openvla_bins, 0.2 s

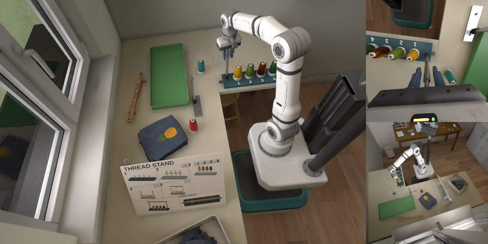R 238 -349 1244, 11 51 85, -96 29 -5, 29. Base. Camera 1907, -11 -51 -85

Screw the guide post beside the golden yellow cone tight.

128 128 128 128 128 128 24 128 128 128
